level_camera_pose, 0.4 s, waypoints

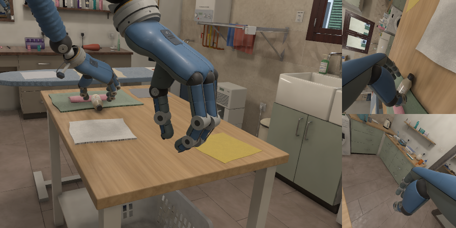R 33 226 574, 0 100 0, 88 0 -47, 29, tips 27 47 198, 37 102 200, 7 102 200, -22 102 194. L -310 381 1343, -15 82 54, -97 -1 -26, 76, tips 26 -24 198, 37 -126 200, 7 -126 200, -22 -126 194. Camera 448, 2 31 95, 100 -7 0
R508557393500600500588500453029t500500500i500500500m500500500r500500500 L423595586485582554403499474076t500500500i500500500m500500500r500500500

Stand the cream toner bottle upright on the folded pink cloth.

R508556393500600500588500453029t499500501m500500499 L422604588485582555403500475076i500500499
